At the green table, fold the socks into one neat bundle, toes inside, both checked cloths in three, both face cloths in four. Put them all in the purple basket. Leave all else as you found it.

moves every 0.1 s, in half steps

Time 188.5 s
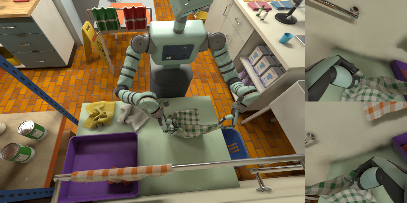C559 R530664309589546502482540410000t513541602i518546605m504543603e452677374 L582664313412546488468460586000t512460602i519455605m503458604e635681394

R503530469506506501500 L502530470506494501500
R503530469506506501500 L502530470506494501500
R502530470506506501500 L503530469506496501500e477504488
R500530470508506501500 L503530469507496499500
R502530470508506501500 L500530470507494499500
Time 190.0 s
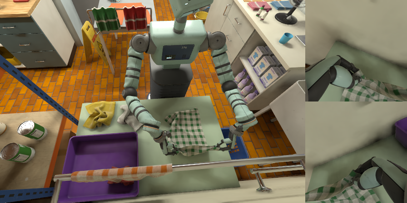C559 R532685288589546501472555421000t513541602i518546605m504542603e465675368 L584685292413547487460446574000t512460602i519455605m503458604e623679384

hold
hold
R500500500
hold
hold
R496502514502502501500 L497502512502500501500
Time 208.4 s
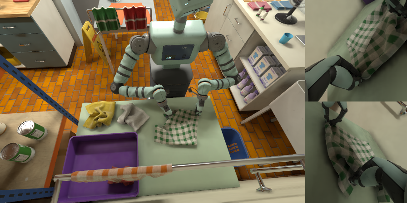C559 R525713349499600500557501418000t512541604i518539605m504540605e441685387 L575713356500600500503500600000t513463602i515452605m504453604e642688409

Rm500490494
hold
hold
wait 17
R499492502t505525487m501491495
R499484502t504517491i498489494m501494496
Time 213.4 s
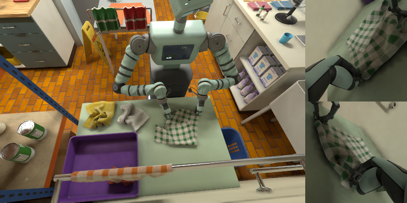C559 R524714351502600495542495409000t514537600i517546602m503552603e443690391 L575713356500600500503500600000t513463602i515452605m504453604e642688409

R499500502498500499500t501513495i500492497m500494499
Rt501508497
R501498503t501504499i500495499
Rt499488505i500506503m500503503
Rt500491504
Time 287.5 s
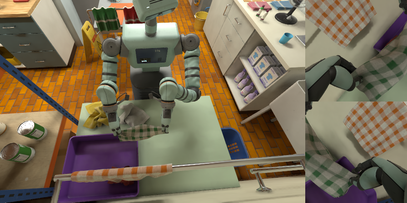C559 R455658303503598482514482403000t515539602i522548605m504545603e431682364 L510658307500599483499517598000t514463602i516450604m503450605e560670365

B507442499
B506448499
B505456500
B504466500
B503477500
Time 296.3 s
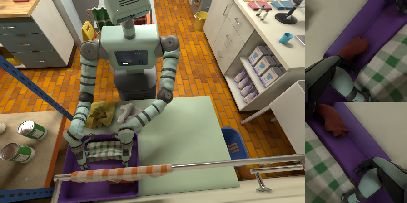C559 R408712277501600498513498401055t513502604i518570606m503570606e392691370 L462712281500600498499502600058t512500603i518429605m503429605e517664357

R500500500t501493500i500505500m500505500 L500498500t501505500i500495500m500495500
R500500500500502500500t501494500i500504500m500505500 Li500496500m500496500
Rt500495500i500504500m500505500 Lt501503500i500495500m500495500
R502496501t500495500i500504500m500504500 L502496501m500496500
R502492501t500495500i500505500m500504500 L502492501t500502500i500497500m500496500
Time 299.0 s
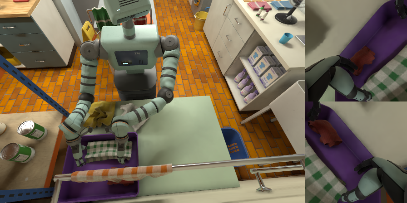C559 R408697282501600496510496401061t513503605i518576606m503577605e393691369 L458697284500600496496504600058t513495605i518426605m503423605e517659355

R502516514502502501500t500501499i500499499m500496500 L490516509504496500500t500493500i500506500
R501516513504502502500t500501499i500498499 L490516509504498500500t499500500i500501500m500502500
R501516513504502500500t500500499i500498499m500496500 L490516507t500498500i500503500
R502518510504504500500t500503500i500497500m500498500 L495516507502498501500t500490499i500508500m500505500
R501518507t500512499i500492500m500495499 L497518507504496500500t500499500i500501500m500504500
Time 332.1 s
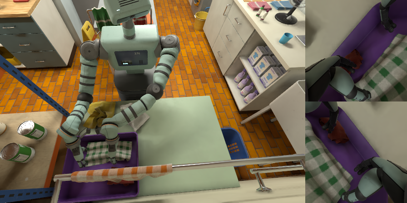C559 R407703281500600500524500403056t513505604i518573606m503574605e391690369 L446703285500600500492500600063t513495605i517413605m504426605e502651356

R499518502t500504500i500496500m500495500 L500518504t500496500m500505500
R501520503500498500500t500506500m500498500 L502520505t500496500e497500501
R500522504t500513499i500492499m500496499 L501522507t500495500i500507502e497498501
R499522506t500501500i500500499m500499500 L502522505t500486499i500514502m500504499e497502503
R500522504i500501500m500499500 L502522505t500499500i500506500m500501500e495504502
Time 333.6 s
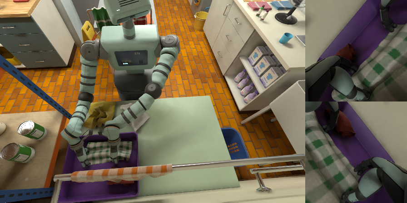C559 R407712282500600500525500403057t512504604i518573605m503574605e391693372 L446712286501600500493500600058t513496605i517426606m503426605e500651357

R500500500t500494500i500503500m500503500 Lt500507499m500497500
R501500498t500494499i500503500m500503500 L501500498t500507499i500496500m500496500
Rt500494499i500504500m500504500 L502500496t500506499i500497500m500497500
R503498499 L501498498t500506500i500496500m500496500
R503498497t500495500i500503500m500503500 L501498498t500505500
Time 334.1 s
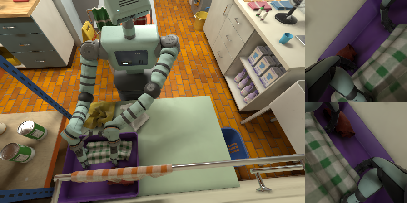C559 R407712281500600500525500403068t512497604i518578605m503578605e391692371 L447712285501600500493500600072t513505604i517420606m503421605e499651358

R502500496 L502498496t500505500i500496500m500496500
R502500496t501497500i500503500m500503500 L502498496t500504499i500496500m500496500
R502498496t501497500m500503500 L502498495t500504499i500496500m500496500
R503498497t500497500i500504500m500504500 L502498495t500501500i500497500m500496500
R503498497t500498500 L501500494t500499500i500498499m500496500
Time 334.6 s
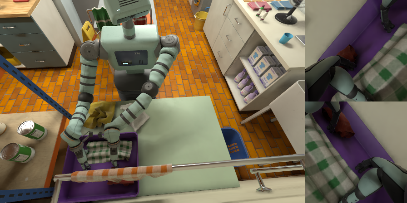C559 R408712280500600500525500403078t513492604i518583605m503583605e391691370 L447712283500600500493500600081t513510603i518414605m503415605e496651359

R502498495 L501498494t500498501
Rt501501500 L501498498
hold
Rt500502500
Rt500502500
Rt500503501
R501498503 L501496503
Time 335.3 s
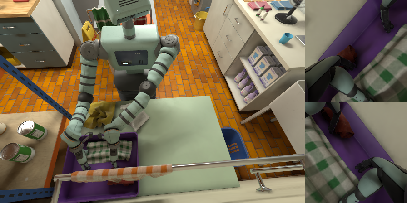C559 R408712279500600500525500403078t513493604i518584605m503583605e391691369 L447712282501600500493500600081t513508604i517417606m503413605e493651360

R501486503 L501484503
R502474501 L501474503
R502474501 L504474502
R501478503t499502500i500498500m500498500 L503478503t500498500i500498499m500502500
R502484505500504500500t499504501i499497501 L507486505502500501500t500494501m500501500
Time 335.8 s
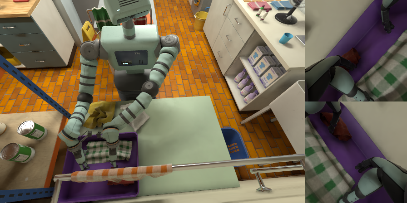C559 R408707279500600500525500403075t513496605i518583605m503583605e391690368 L447707282501600500493500600080t513508604i517417606m503413605e497648358

R504492506500508500500t500501500i500498500m500497501 L508492508t500496500m500502500
R507496510502510501500t500502500i500498500m500498500 L512496512t500498500i500499499m500504500
R509494515502510501500t500509501i500494501m500496500 L515496515502500501500t500497500m500505500e537490486
R510494517500508500500t500502500i500498500m500498500 L519496517t500498500m500505500
R510496517502508501500t500502500i500498500m500498500 L520496520502500501500t500496500i500500498m500505500
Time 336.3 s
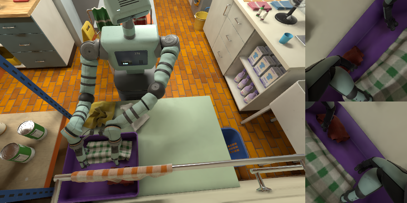C559 R409705282500600501517501401063t513502606i518578606m503579605e393692369 L450705285500600501493499600070t513502604i517420607m503419605e505646354

R508498517503508499500t500510500i500493500m500496500 L520498520i500497499m500501500
R508498517503510499500t500499499i500500499 L519498517503500499500t500489501i500501500m500503500
R507498514502510501500t500499499i500499499 L513498515503500499500t500497500i500499499m500504500
R504500511502508501500t500495499i500502499 L508500512i500502499
R502508510t500506500i500496500m500497500 L504506511502500501500
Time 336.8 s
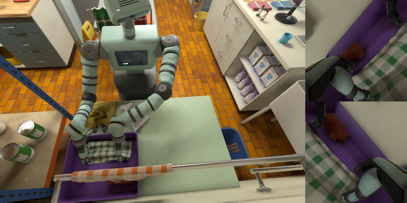C559 R411705285500600503508503400060t513503605i518575605m503575605e396694371 L454705289500600502493498600061t513496605i517420606m503424605e513646352

R501514507t500501500i500498500m500499500 L501514507i500503500
R499520506i500501500m500501500 L500520504t500498500i500501500m500501500
R498522504i500502500 L500522504t500489500i500506501m500504500
R501518503 L502518505t499500500i501501500m501500500
R500512504 L503512503t500503500i501502500m500499500
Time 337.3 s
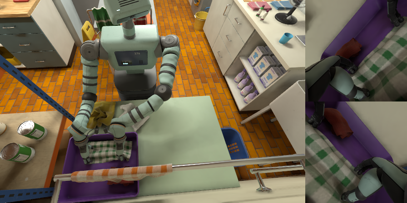C559 R411711286500600503508503400058t513504605i518575605m503575605e395695374 L454710290500600503493497600053t513491605i517425606m503427605e513649353

R500508504 L501508503
R501506503 L500506504
L501504503t500501500
Rt500499499
hold
hold
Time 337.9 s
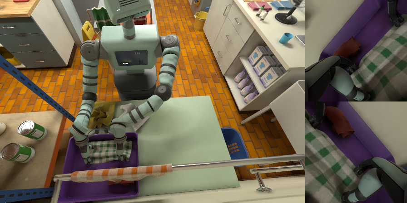C559 R411712287500600503508503400058t512504604i518575605m503575605e395696374 L454712290500600502493498600059t513496605i518425606m503425605e513649353

Rt500498500 Li499500500
Rt501497500i500501500m500502500 Lt500502500i499498500m500498501
R500502500t501497500 L500502500
R501502498t501497500i500502500 L501502498t500503500i500496500m500496501
R502502496t500495500i500503500m500504500 L501502498m500495500
R502502496t500496500 L502502496t500503500m500493500
R502502496t501495500i500505499m500507500 L502502496m500493500
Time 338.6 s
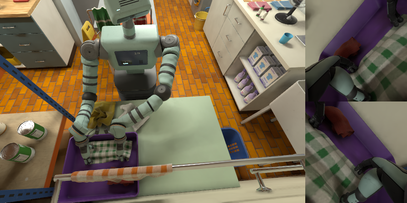C559 R411712286500600503508503400064t512500604i518577605m503576605e395695374 L454712289500600502493498600065t513500605i517421606m503422605e512650353

L502502496t500503500i500498500m500492500
R499502497t501495500i500506499m501509500 L502502496m500492500
R500502496i500502500 L502500496t500503500i500496500
R500502496t500496500i500502501m500510501 L502500496i500498500
R502502496t500496500m500510500 L502500496t500503500i500497500m500496500
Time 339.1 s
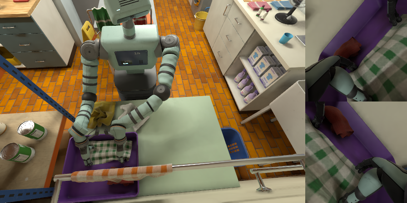C559 R411712285500600503508503400075t513494604i518583605m504581605e395695373 L454712288500600503493497600075t513504605i518417606m503416605e511650354

R502502496t500496499i500501500m500511500
R502504496500500500500t500497499i500502500m500512499 L499502497t500503500i500498500m500496500
R502504496m500511499 L500502496
R500504496t499500500i500503500m500511499 L502502496t500503499i500498499m500495499
R501504494m499510499 L502502496
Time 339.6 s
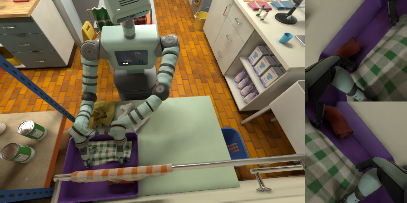C559 R411712284500600502508502400081t513491603i518587605m504588605e395694372 L454712287500600502493498600081t513507604i518414605m503413605e510650354

Ri500502499m499509498 L500502496t500503499i500497499m500495499
R502504496t500499499m499509498 L500500496
R500504496t500498499 L502500496
R501502498m500503499
Rt500499500i500506498m500495501
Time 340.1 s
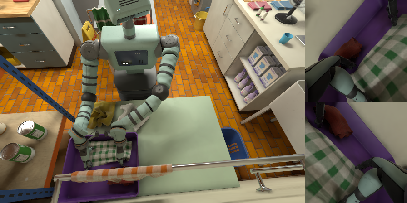C559 R411712283500600502508502400081t513490603i518584606m503598604e395694372 L454712286500600503493497600081t513510603i518412605m503408604e509650354

Ri500507498m500492502 Lm501500501
R500502500i500508497
Lm500501501
Rm500496500
Ri500499500 Lm500501500
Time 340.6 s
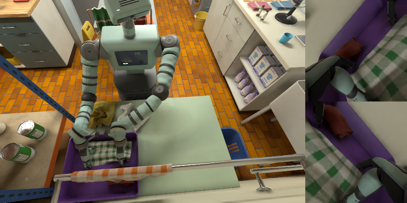C559 R411712282500600502508502400081t512490603i518592603m503592605e395694371 L454712286500600502493498600081t513510603i518412605m504409605e510650354

Ri500497501m500496500 Lm500502500
Rm500496501
hold
Rm500495501 Lm500502501
Lm500503501
hold
Rm500495501
Lm500504501
hold
hold
Lm500504500
Rm500495501 Lm500505500
Rm500494502
hold
Lm500503501
hold
Rm501494501
hold
hold
Lm500502501
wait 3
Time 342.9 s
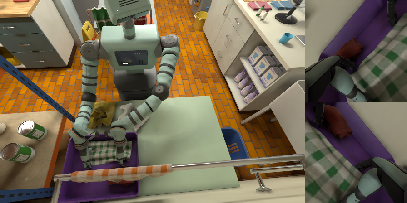C559 R411712282500600502508502400081t513490603i518589604m504588605e395694371 L454712286500600502493498600081t513510603i518412605m503412605e510650354

hold
Rm500494500 Lm500501500
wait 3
Rm500496501
Rm500497501
R501500503
R501488503 L501488503
R501472503 L501474503m501500501
R502466501m500502500 L501466503m500499500
R501470503m500504499 L501468503
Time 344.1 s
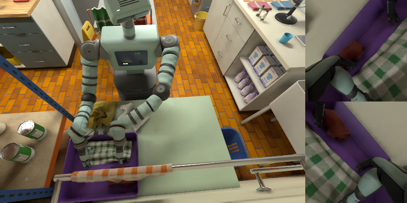C559 R411709282500600503508503400081t513490603i518589604m504585606e396693370 L454709286500600503493497600081t513510603i518412605m504412606e511648353

R507478505502500501500 L505476502
R514486508504500500500 L511482505502500501500
R522488514506500501500 L521484507
R531488523506500501500 L529484509502500501500e534484493
R537490525506500501500 L532488512503500499500
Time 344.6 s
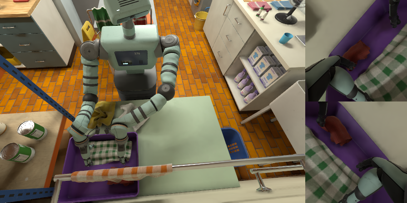C559 R416704285500600507508507401081t513490603i518589604m504589605e399692369 L458703287499600503493497600081t513510603i518412605m503411605e518644352

R534494526506500501500 L532490512
R527496523506500501500 L525492509502500501500
R521498518506500501500e510500498 L517494505
R510506511e498502499 L509498504503500499500
R503518508502500501500e495506507
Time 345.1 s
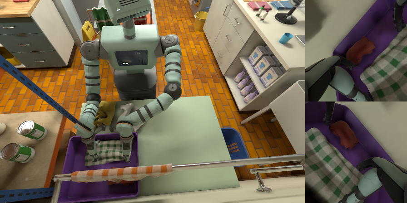C559 R423703291499599512507512401081t513490603i518589604m504589605e403693370 L464701289500600505493495600081t513510603i518412605m503411605e524643351

R499526506 L501498503
R500528504
R501524503
R501514503
R499506502
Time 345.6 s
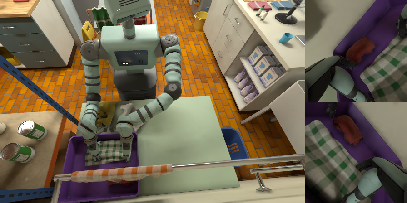C559 R423710291499599512508512401081t513490603i518589604m504589605e402695372 L464701289500600505493495600081t513510603i518412605m503411605e524643351

hold
R500498500
R501498498
R502500496
R502498495
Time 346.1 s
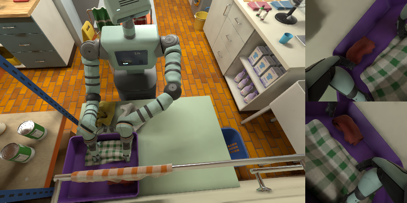C559 R423710290499599512507512401081t513490603i518589604m504589605e402695372 L464701289500600505493495600081t513510603i518412605m503411605e524643351

R501498494
R501498494
R501498492
R500498489
R500500489
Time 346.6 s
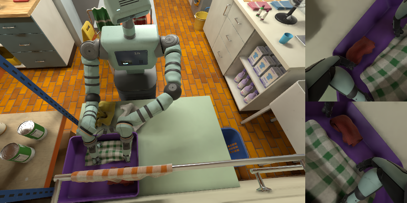C559 R423710288499599512508512401081t513490603i518589604m504589605e402693370 L464701289500600505493495600081t513510603i518412605m503411605e524643351

R501498487
R502498486
R501500487
R501498492
hold
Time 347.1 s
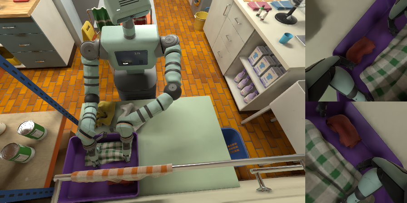C559 R423710284499599512508512401081t513490603i518589604m504589605e402691367 L464701289500600505493495600081t513510603i518412605m503411605e524643351

hold
hold
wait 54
R497482503496490498500 L499490502497510501500
R492466503495480498500 L498482504497520501500
R489462504492478499500 L498480505497522501500
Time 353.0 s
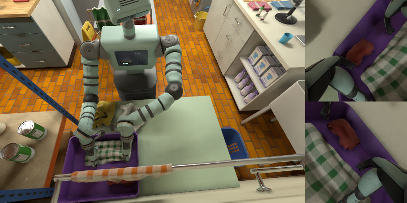C559 R422706284499599510515510402081t513490603i518589604m504589605e400690367 L464699289500600504500496600081t513510603i518412605m503411605e527642351

R489462506492478499500 L498482505497522501500
R490466507493478497500 L498484504496522500500
R491470505493478497500 L498486504496522500500
R490476507492478499500 L499490506497522501500
R492482508492478499500t500502501i500498501m500498500 L497492507497524501500t500498501i500501501m500502500
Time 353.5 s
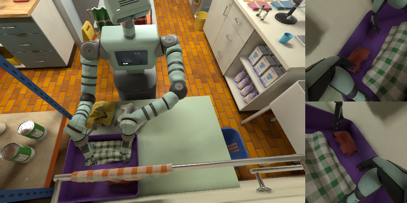C559 R419698285499600502536502407081t513490603i518589604m504589605e395689367 L463695289500600501521499598081t513510603i518412605m503411605e532641351

R490488507496474498500 L498494505497528501500
R490492507500470500500t500503501i500497501m500497500 L498498505500530500500t500497501i500502501m500502500
R492496508500468500500 L498500505502532501500t500495502i500502501m500501500
R492496508500468500500t500502500i500497500m500497500 L497500507502532501500t500490502i500505501m500502500
R492494508501468498500t500503501i500497501 L498498510500532500500t500498500i500502500m500500499e511500500
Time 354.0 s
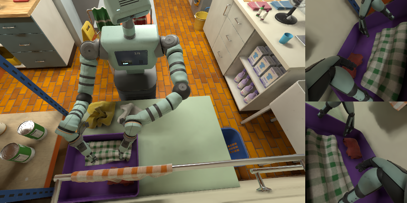C559 R417696286499600500561500421080t513493604i518585605m504586605e391687366 L462695291500600500549500587077t513504605i518415606m503413605e536643351

R491494509501468498500t500509502i500493501m500496500 L498498510500532500500t500495501i500504501m500503500
R491496509500468500500t500502500i500499500m500499500 L497498507500532500500t500502499i500496499m500502500
R493496510500468500500t500507501i500496500m500497500 L496500509499532502500t500499499i500498498m500506500
R493496510500468500500t500498499i500501499m500497500 L495500511499532502500
R492494512500468500500t500501499i500497499m500495500 L498500510500532500500t500498499i500501499m500505500
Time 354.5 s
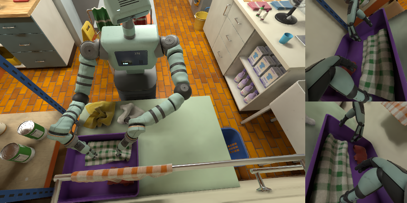C559 R415695288500600500582500443069t513499605i518580606m504582605e387684364 L461695293500600499573500568070t513501605i517419606m503419605e538644352

R492496512500468500500t500501499 L498498510502532501500t500498500i500503500
R492498512500468500500t500505500i500496500m500497500 L497498512502532501500t500493501i500504501m500503501
R492498512500468500500t500515501i500490501m500493500 L494500513500532500500t500498500i500502500m500502500
R492496512500468500500t500503500i500497500m500496500e500484489 L494500513500532500500t500497500i500504500m500504500
R494498515502468501500t500503500i500497500m500498500 L494498513500532500500
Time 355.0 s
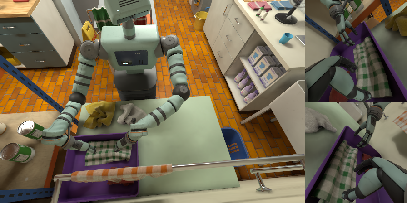C559 R412695291500600499596500472052t513508605i518572606m504574605e385680361 L460695295500600500591500542062t513497605i517422606m504423605e536648352

R495498515502468501500t500496499i500501500m500499500 L496498514500532500500t500497500i500504500m500504500
R494498515500468500500t500499499i500498500 L495500515500534500500t500499500i501500500m500501500
R494498515500470500500t500506500i500494500m500496500 L496500514500530500500t500493500i500503500m500502500
R496498509500482500500t500501500i500499500m500499500 L497498507500518500500t500499500i500501500
R500498504500494500500i500502500 L498498504t500496500i500502500m500502500
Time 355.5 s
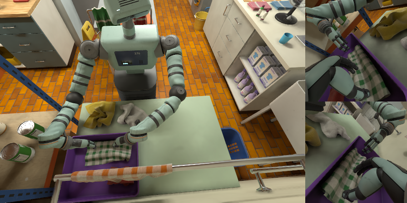C559 R411694294500600500600500498049t513509605i518569605m504572605e384676359 L459695298500600500599500516053t513492605i518426606m504427605e532650352

R501498503 L501498503t500502500m500501500
hold
Rt500499500
hold
R503506503500498500500 L500506500500502500500i500501500
R505520502500496500500 L498518499499504502500
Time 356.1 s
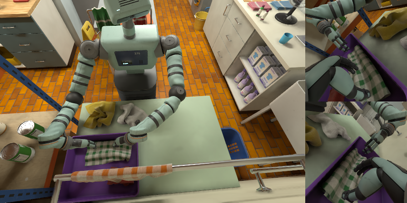C559 R411695295500600500600500500053t513506605i518572605m504572605e384676359 L459695298500600500599500515054t513494605i518427606m504428605e531650352

R508528501500494500500i500499500 L496528498499506502500t500498500m500501500
R507528503499492497500 L499530497499508502500t500499500
R505526502499492497500t500502500m500499500 L499528497499508502500t500498500i500501500
R504526502500492500500t500501500 L498526499499508502500t499500500
R503526503500494500500 L499526502
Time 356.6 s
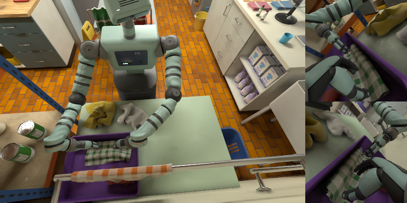C559 R413703295501600500600499507052t513507605i518572605m504572605e387678360 L458703297498600500600502508052t513493605i518428606m504428605e527655353

R501526503e516510503 L501526503
R501524503 L501524503
R501522503 L501522503
R501518503 L501518503
R501514503 L502514501
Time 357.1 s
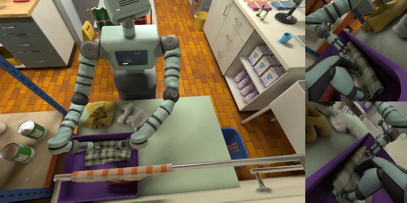C559 R413710295502600500600498508052t513507605i518572605m504571605e390680360 L458710297498600500600502508052t512493605i518428606m504428605e525658354

R501510503 L502510501
R499506502 L501506503
R500504500t500502500i500498500m500499500 L501504503t501498500i500501500m500501500
Rt500509500i500494500m500497500 L499502502t501492500i500505500m500503500
R501500503t501518498i500489499m500494499 Lt501483498i500511499m500506499
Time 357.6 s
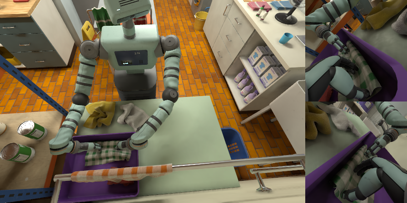C559 R413712295502600500600498508049t513508605i518570605m504571605e390681361 L458712297498600500600502508050t512492605i518430606m504429605e523659355

Rt501527495i499483498m500490499 L499500502t502473494i500517497m500510498
R504500502501500498500t502525494i499483497m500489499 Lt502474494i499517497m500511498
Rt501513496i500490498m500491499 L499500502499502502500t501487497i500510498m500509499
R503498503t500503499i500497499 L497500503t500497500i500503500m500505500
R503498503498500499500t499491503i501505501m500501501 Lt499509503i500495501m500499501
